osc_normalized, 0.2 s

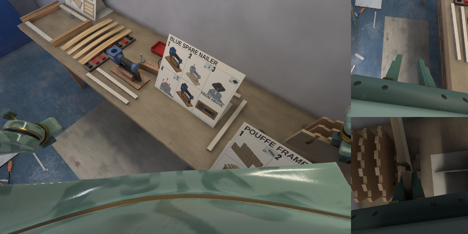R 182 -603 209, -26 -36 -90, -81 59 -1, 12. L 340 409 238, 47 33 -81, 58 -82 0, 33. Base. Head -4 62. Camera 65 -31 780, 48 -2 -88, -7 -100 -2

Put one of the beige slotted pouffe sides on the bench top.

[0.171, 0.112, 0.267, 0.000, -0.001, 0.256, 0.99, 0.000, 0.000, 0.000, 0.000, 0.000, 0.000, 0.40, 0.000, 0.000, 0.000, 0.000, 0.000]
